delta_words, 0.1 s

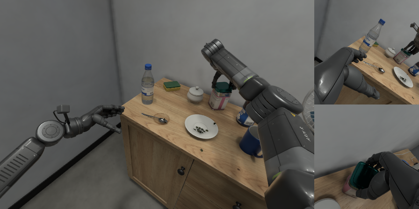R 353 370 637, 8 99 13, 99 -9 8, 75, tips 15 4 125, 21 94 126, 5 94 125, -13 93 121, -27 91 109. L -120 411 407, 93 35 9, 8 6 -100, 96, tips 15 10 124, 21 -103 125, 4 -103 125, -13 -104 122, -28 -102 103. Camera 501, 4 63 78, 100 -6 0

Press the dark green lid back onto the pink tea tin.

R right 3 down 1 near 3 tipaway 0 close 15t501544492i499474499m500487499r501492500l500500500 L right 0t500500500i500500500r500500500l500500500
